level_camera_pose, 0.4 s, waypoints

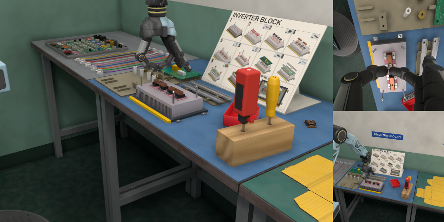R -31 349 1174, -1 100 0, 91 1 42, 2, tips 0 -14 158, 30 101 174, 0 11 160, -30 103 173. Base. Camera 457, 0 40 92, 100 0 0
R492587543499600500591501542002t500500500i500500500m500500500r500500500 B500500500

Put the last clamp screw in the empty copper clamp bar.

R505588526500600500594500533000t500504498i500506496m500494497r500505497
